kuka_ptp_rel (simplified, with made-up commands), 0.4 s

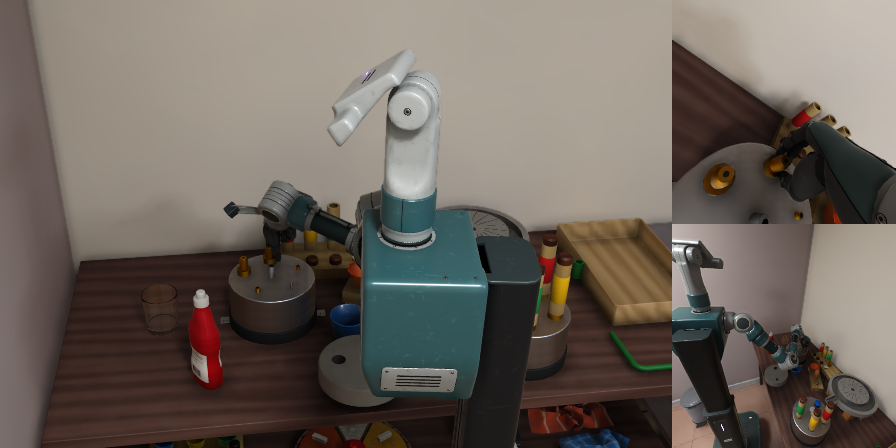R joints -19 41 39 97 13 -84 59, 299 -646 951, 1 0 -100, 9 -100 0, 11, tips 5 36 121, 24 65 126, 6 60 124, -10 41 60, -22 40 54. Torso joints 827. Base. Camera 127 1001 2010, 1 -86 -51, -100 -2 1

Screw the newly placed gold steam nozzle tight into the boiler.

PTP_REL {A1 -0.10, A2 -0.06, A3 0.25, A4 -0.15, A5 0.13, A6 0.23, A7 -0.20}
GRIP(44.2)
SET_thumb({thumb_x 2.3, thumb_y -8.3, thumb_z 0.3})
SET_index({index_x 0.0, index_y 4.7, index_z 0.0})
SET_middle({middle_x 0.1, middle_y 4.2, middle_z 0.0})
SET_ring({ring_x -0.1, ring_y 0.4, ring_z 3.5})
SET_little({little_x -0.3, little_y -0.1, little_z 1.4})
SET_base({forward 0.7, left 0.2, turn_left 0.21})
